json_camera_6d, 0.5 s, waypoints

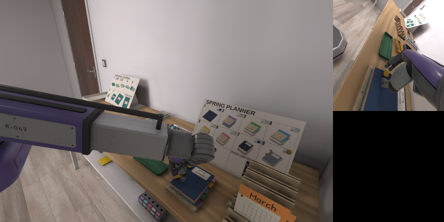R 44 249 592, 9 89 44, -52 -34 79, 32, tips 15 24 122, 24 71 123, 6 71 123, -8 32 78, -18 32 71. Base. Camera 517, 1 -92 -38
{"arm": {"position": [0.044, 0.249, 0.592], "rotation": [-0.850, 0.296, -0.434, -0.519, -0.336, 0.786], "gripper": 0.032, "thumb": [0.015, 0.024, 0.122], "index": [0.024, 0.071, 0.123], "middle": [0.006, 0.071, 0.123], "ring": [-0.008, 0.032, 0.078], "little": [-0.018, 0.032, 0.071]}, "base": [0.000, 0.000, 0.000]}

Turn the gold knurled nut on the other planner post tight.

{"arm": {"position": [0.046, 0.254, 0.595], "rotation": [-0.298, 0.457, -0.838, -0.955, -0.137, 0.264], "gripper": 0.025, "thumb": [0.015, 0.028, 0.122], "index": [0.024, 0.065, 0.123], "middle": [0.006, 0.065, 0.123], "ring": [-0.008, 0.031, 0.077], "little": [-0.018, 0.033, 0.071]}, "base": [0.000, 0.000, 0.000]}
